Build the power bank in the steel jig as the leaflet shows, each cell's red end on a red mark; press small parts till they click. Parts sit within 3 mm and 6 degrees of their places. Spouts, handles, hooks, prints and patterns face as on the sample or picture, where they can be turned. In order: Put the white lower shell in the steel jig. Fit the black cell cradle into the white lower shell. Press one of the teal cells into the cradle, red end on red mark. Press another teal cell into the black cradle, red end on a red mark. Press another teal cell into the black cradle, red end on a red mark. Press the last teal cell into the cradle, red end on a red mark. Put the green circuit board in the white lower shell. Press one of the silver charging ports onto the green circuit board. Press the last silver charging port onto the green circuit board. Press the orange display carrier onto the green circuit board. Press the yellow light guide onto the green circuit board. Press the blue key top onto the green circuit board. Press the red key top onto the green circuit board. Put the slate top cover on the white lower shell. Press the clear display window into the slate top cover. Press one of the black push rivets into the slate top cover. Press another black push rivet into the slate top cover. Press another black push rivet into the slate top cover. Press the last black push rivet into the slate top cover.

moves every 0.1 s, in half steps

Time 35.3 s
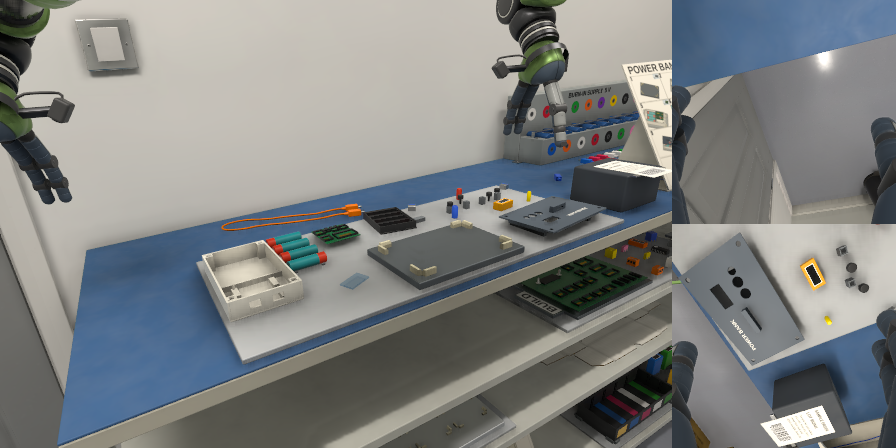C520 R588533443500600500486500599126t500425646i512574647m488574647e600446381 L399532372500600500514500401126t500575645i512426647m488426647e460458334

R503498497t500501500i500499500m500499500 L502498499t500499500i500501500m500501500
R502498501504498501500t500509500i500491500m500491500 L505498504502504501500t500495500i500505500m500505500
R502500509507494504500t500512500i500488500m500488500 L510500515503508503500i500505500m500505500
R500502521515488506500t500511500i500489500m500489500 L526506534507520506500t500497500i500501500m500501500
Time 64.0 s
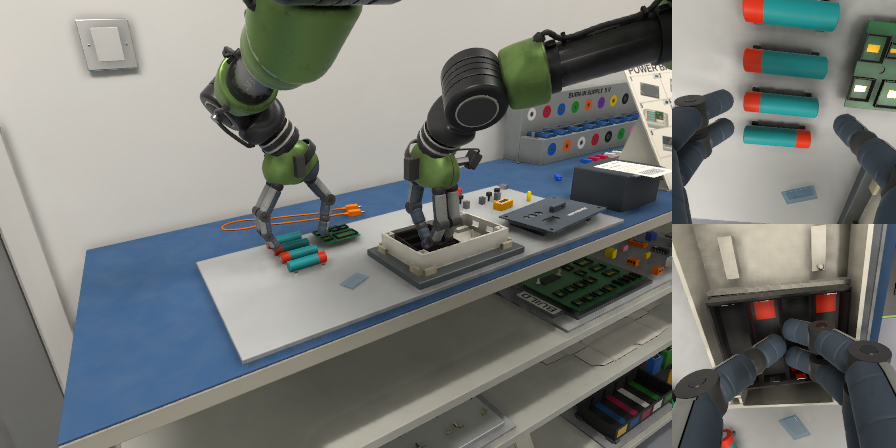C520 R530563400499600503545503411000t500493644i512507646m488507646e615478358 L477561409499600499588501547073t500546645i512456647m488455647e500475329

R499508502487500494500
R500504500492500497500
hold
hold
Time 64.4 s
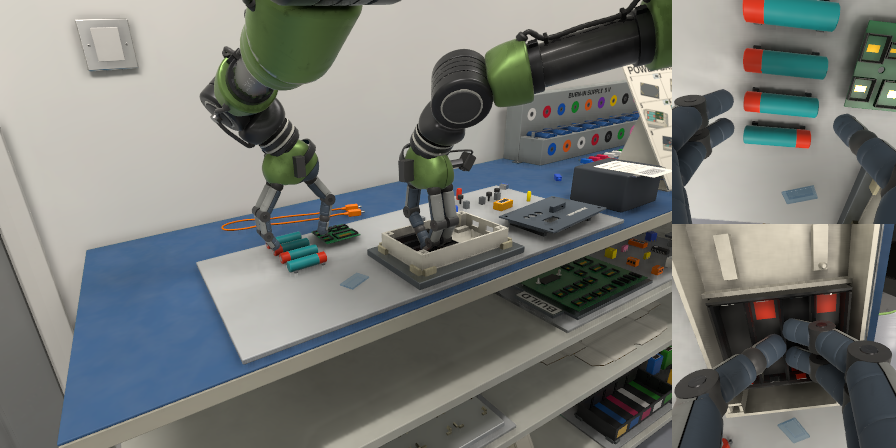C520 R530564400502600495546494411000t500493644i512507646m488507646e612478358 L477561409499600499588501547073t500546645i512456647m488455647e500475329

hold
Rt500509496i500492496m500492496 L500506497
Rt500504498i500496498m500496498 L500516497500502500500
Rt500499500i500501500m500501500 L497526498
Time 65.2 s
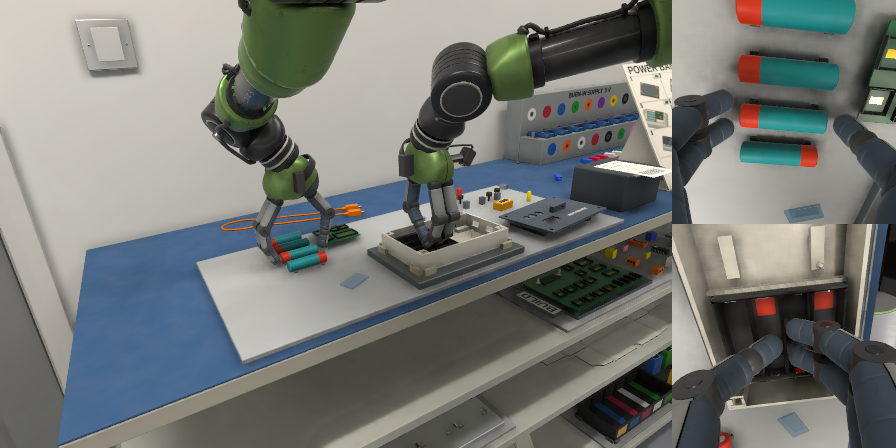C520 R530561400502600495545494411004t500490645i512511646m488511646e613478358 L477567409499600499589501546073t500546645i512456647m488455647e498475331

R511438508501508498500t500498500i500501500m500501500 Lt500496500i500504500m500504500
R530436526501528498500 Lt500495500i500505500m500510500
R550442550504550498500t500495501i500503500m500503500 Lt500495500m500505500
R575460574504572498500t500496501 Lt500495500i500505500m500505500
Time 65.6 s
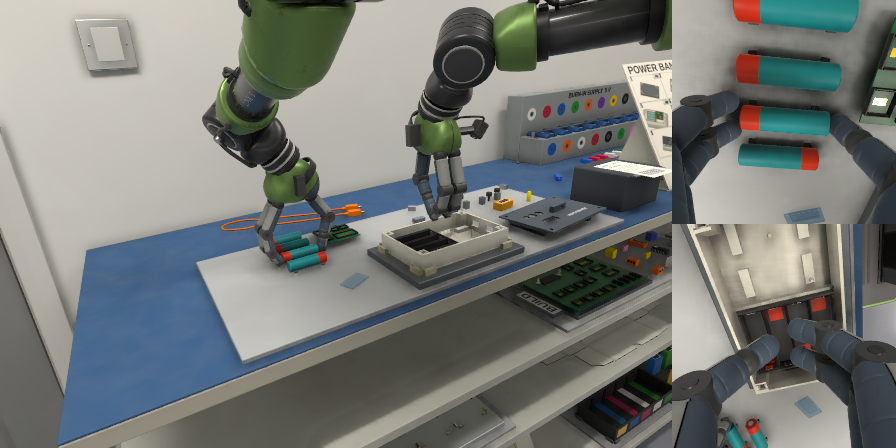C520 R535551405502600495530495405009t500487645i512512646m488512646e616478357 L477568409499600499589501546064t500542645i512460647m488461647e498474332

R591478593505588496500 Lt500495500i500505500m500504500
R601490603505598496500 Lt500499500i500501500m500501500
R604494607505602496500 Lt500496499i500502499m500504499
R605496605505602496500 Lt500493499i500504499m500507499
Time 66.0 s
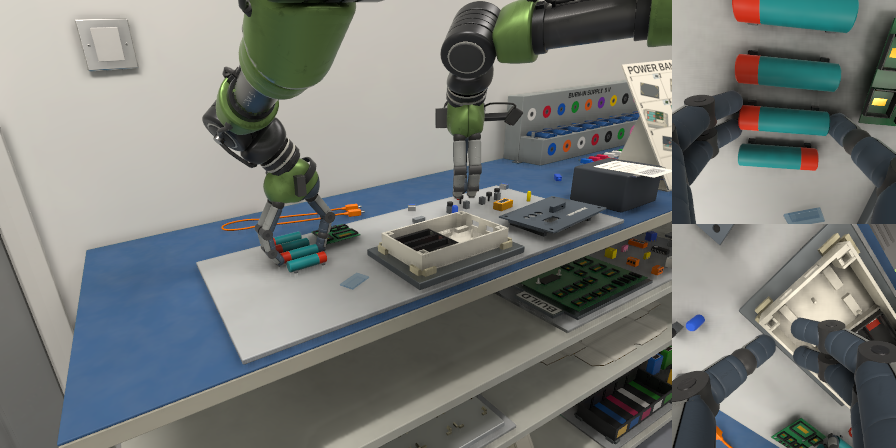C520 R551549422501600496476496403012t500485645i512514646m488514646e615478355 L477568409499600499589501546061t500540645i512463646m488462647e498474332

R605498605505602496500 Lt500491499i500506499m500508499
R606498606505602496500 Lt500491499i500506500m500509499
R605496608505602496500 Lt500491499i500506500m500510499
R605496608505602496500
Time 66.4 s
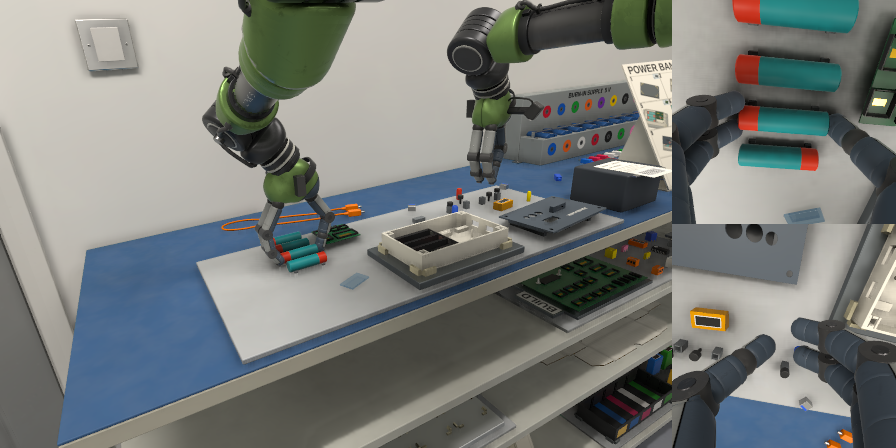C520 R568549439500600497427498431012t500485645i512514646m488514646e608478360 L477568409499600499589501546059t500539645i512464647m488462647e498475332

R605496608505602496500
R603496604504600498500
R598496598504594498500
R580496581503576500500
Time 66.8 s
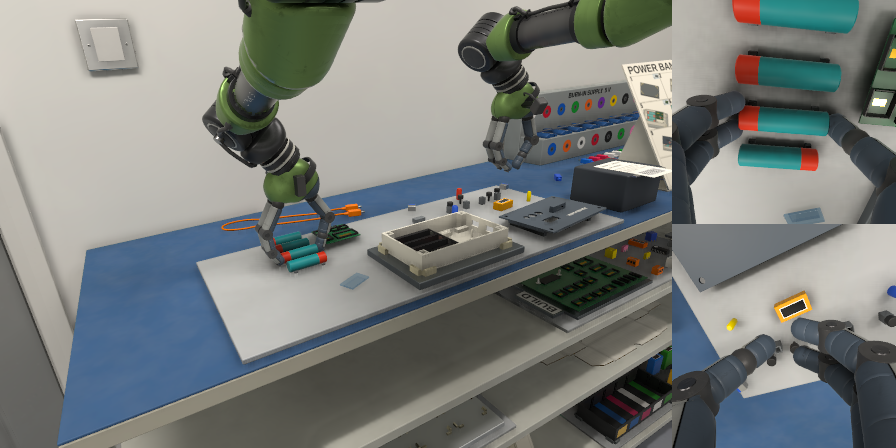C520 R584549456500600499402500480012t500485645i512514646m488514646e602477373 L477568409499600499589501546059t500539645i512464647m488462647e498475332

R559496558503556500500
R534496531
R515498513501514498500
hold
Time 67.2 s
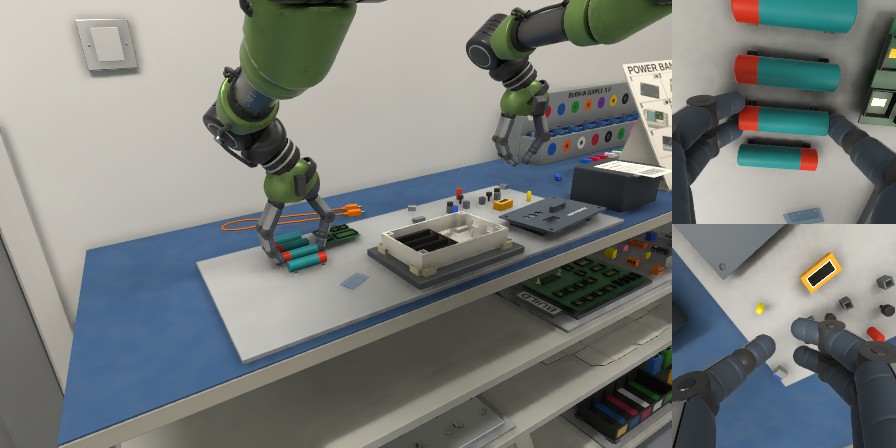C520 R590549462500600500400500498012t500485645i512514646m488514646e600475381 L477568409499600499589501546059t500539645i512464647m488462647e498475332

hold
R500498497
hold
L501492498
L501478498
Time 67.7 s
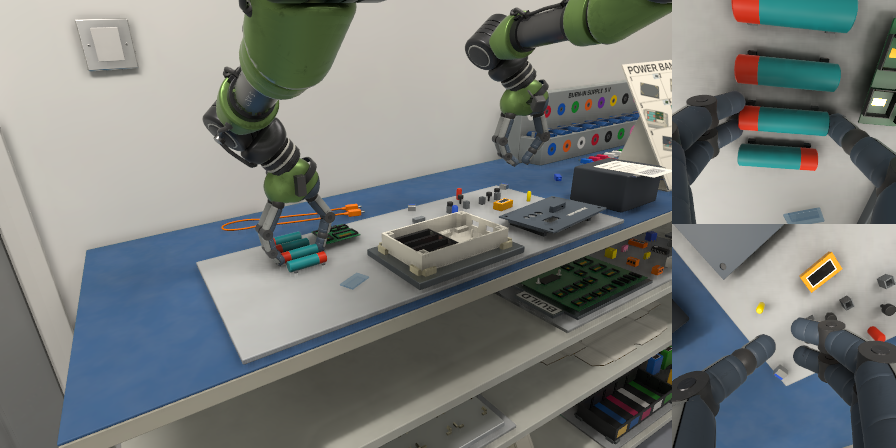C520 R590548462500600500400500499012t500485645i512514646m488514646e600475382 L477568409499600499589501546059t500539645i512464647m488462647e498475332

L501460498
L501444498
L516436494
L537438492
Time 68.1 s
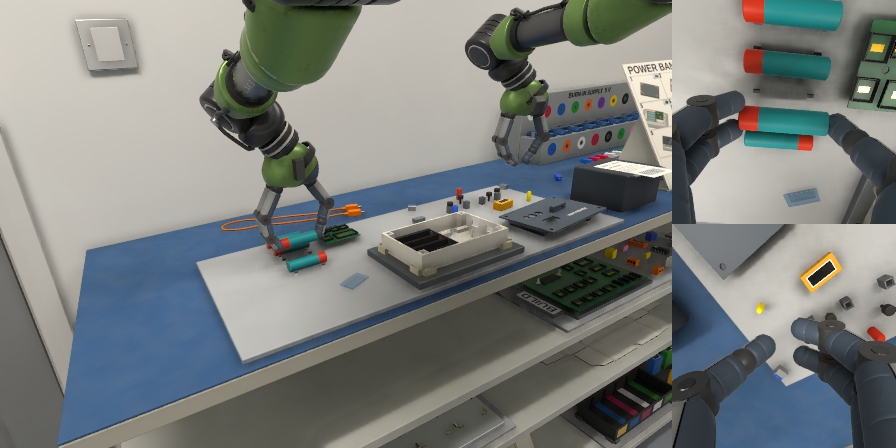C520 R590548462500600500400500499012t500485645i512514646m488514646e600475382 L477562409499600499589501546059t500539645i512464647m488462647e500476328

L569450485
L600468479500502500500
L623484474
L635492470
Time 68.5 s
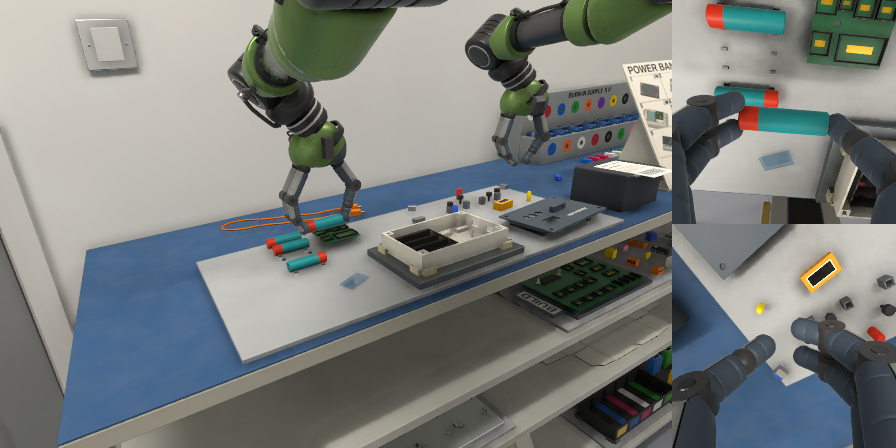C520 R590548462500600500400500498012t500485645i512514646m488514646e600475382 L489554407499600499589502546059t500539645i512464647m488462647e506477320

L641494469
L641494469500500500500
L638496470
L633500471
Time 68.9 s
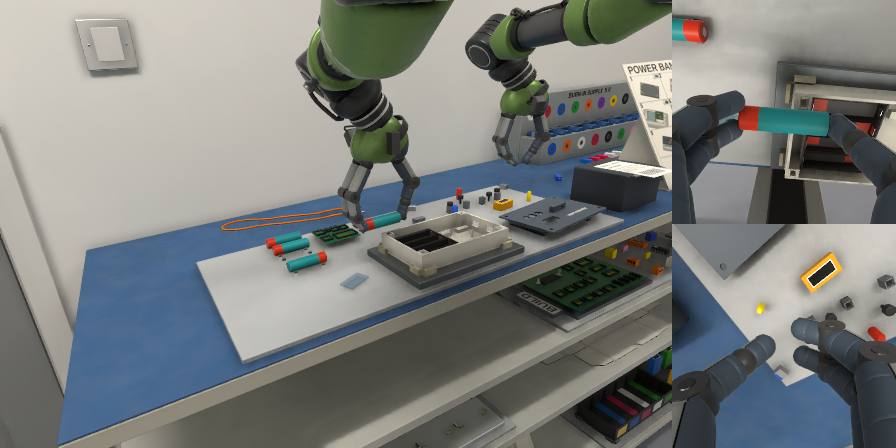C520 R590548462500600500400500498012t500485645i512514646m488514646e600475382 L514553401498600499589503545059t500539645i512464647m488462647e510478310

L613508474501502498500
L584520481
L552522488
hold
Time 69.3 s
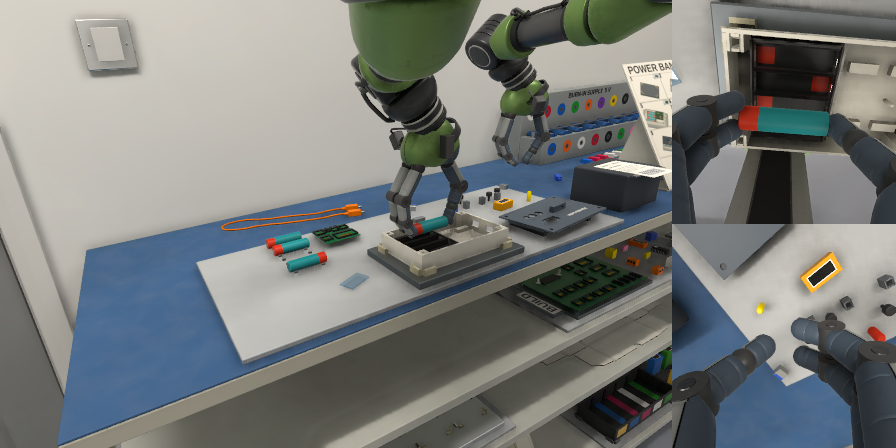C520 R590548462500600500400500498012t500485645i512514646m488514646e600475382 L530556398498600499590502545059t500539645i512464647m488462647e510478307

L510506497
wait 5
L500500497
hold
hold
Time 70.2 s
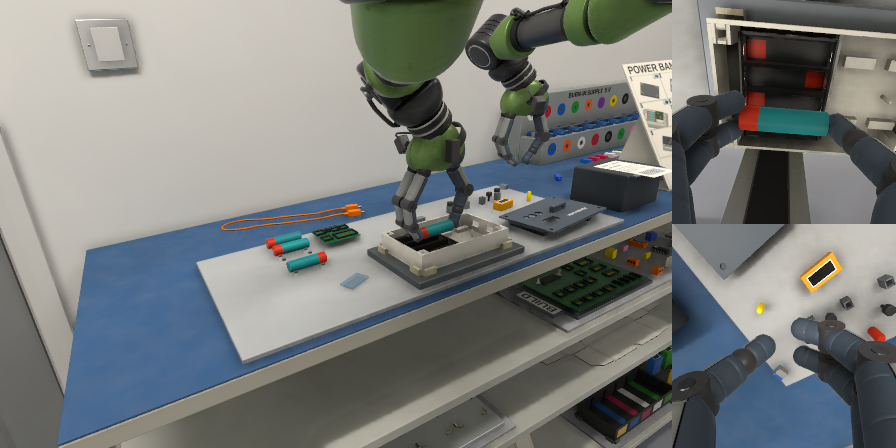C520 R590549462500600500400500498012t500485645i512514646m488514646e600475382 L531557398498600499589502545059t500539645i512464647m488462647e510478307

L500508497
L498516499499500502500
L498526499
L498528499
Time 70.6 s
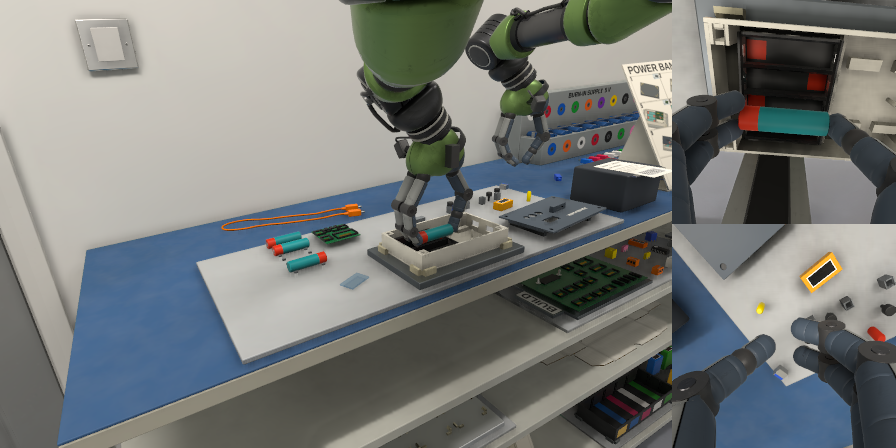C520 R590548462500600500400500498012t500485645i512514646m488514646e600475382 L531559398498600499589503545059t500539645i512464647m488462647e510478308

L500522497
hold
hold
hold
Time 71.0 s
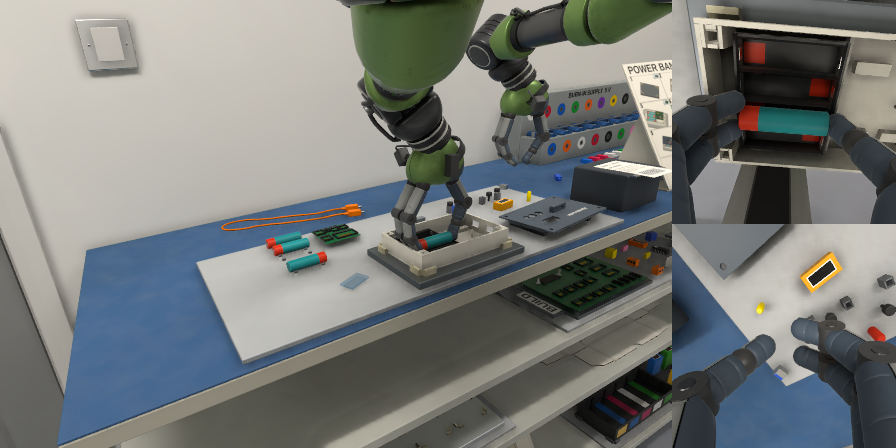C520 R590548462500600500400500498012t500485645i512514646m488514646e600475382 L531562398498600499589503545059t500539645i512464647m488462647e510478309

Lt500493499i500504499m500507499
Lt500498500i500501500m500502500
Lt500501500i500499500m500499500
Lt500502500i500498500m500498500
Lt500502500i500497500m500497500
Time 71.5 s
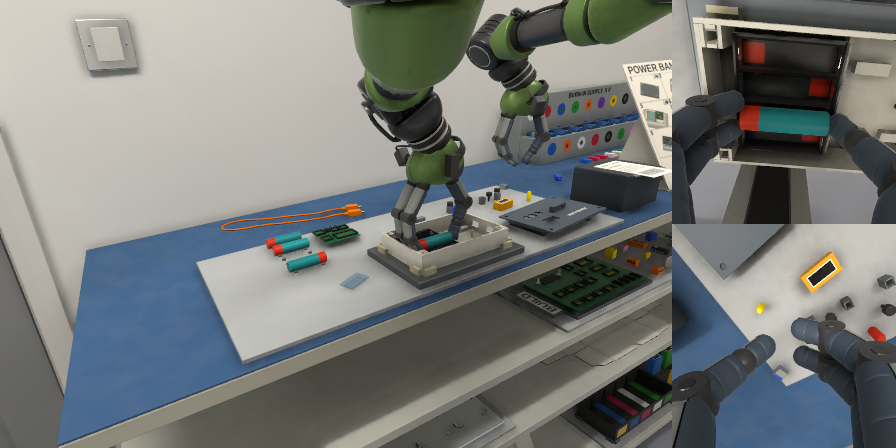C520 R590549462500600500400500498012t500485645i512514646m488514646e600475382 L531562398498600499589503545061t500541645i512463646m488461647e510478309

hold
L500498497t500501500
L498486499t500501500i500498500m500497500
L498474499m500496500
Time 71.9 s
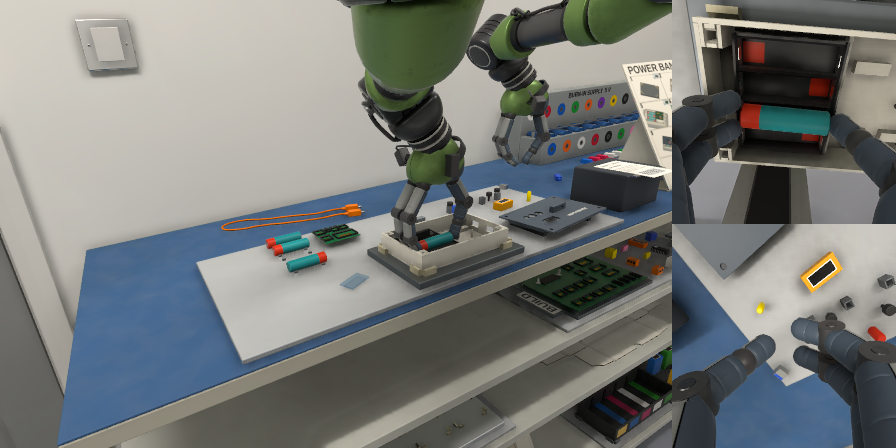C520 R590549462500600500400500498012t500485645i512514646m488514646e600475382 L531561398498600498589503545064t500542645i512461646m488461647e510478309

L495464497
L489464492500500503500m500499500
L469476481497498508500i500499500m500501500
L451488473494498513500
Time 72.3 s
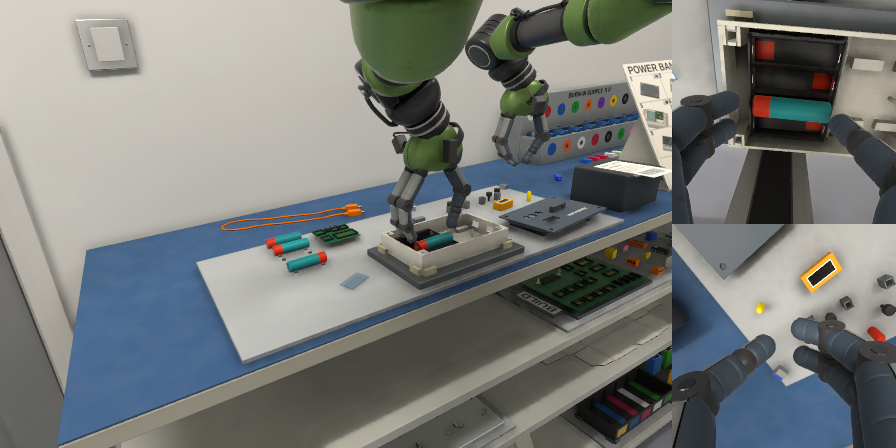C520 R590548462500600500400500498012t500485645i512514646m488514646e600475382 L530556398497600499589503545066t500542645i512460646m488458647e510478306

L446498472492498514500
L457504477494500513500
L474512484
L489518492
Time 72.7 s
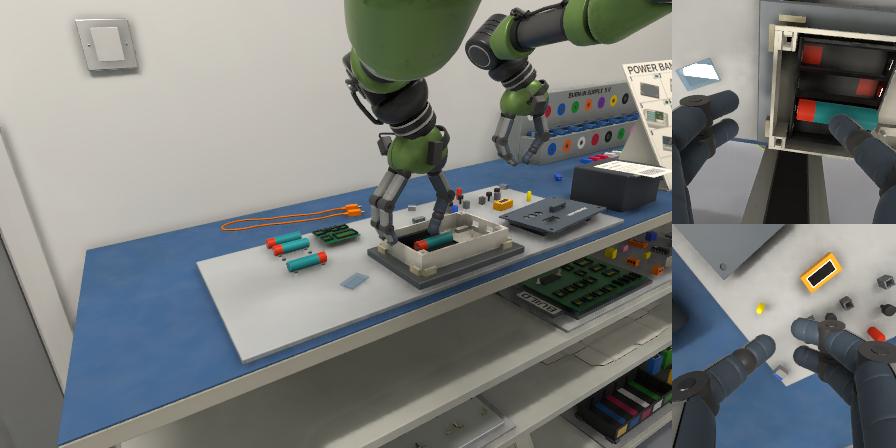C520 R590548462500600500400500498012t500485645i512514646m488514646e600475382 L522556394490599495589511545066t500542645i512460646m488459647e510478304

L496520495
L500520497
L499518494t500500501
hold
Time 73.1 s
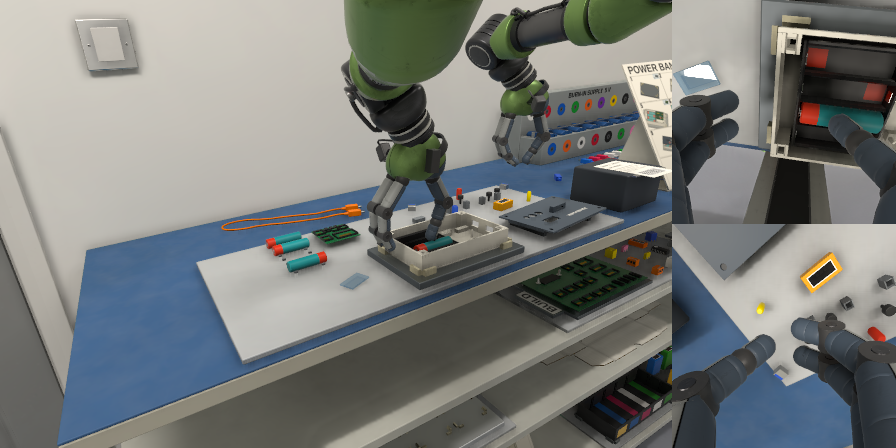C520 R590548462500600500400500498012t500485645i512514646m488514646e600475382 L521559393490599495589511545066t500542645i512460646m488459647e510478305

hold
hold
L499496494
L496482495t500505501i500496500m500497500
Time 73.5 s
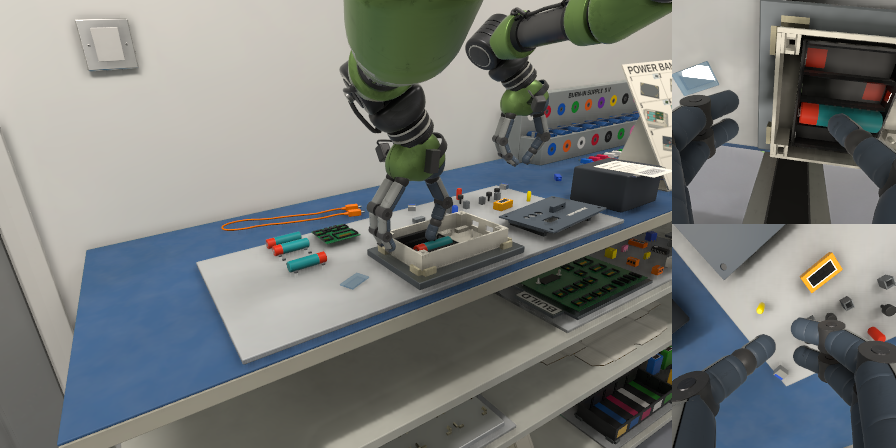C520 R590548462500600500400500498012t500485645i512514646m488514646e600475382 L521559393491599496589510545065t500542645i512460646m488459647e510478305

L481472499499500502500t500505501i500495500m500496500
L459468506501500498500i500496500
L426476512502498497500t500501500m500498500
L395488517505498493500
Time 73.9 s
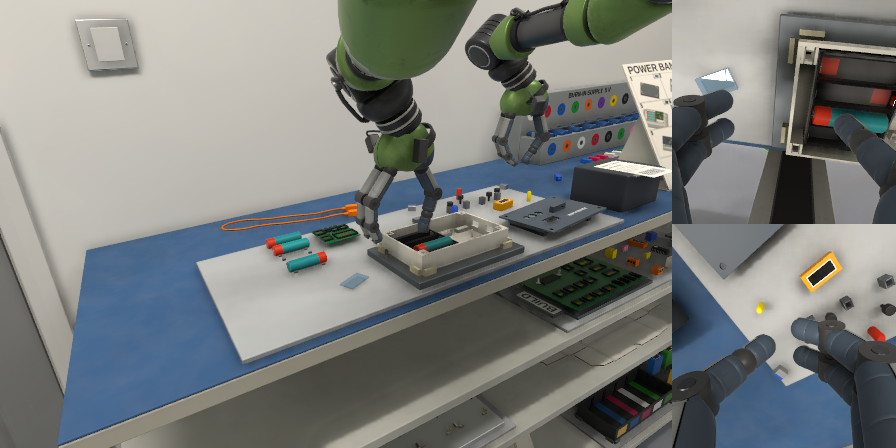C520 R590548462500600500400500498012t500485645i512514646m488514646e600475382 L516554394491599495589510545074t500546646i512455646m488455647e510478304

L372498523506498492500t500500499
L361508525504498491500
L364522524504496491500
L376532521505496493500
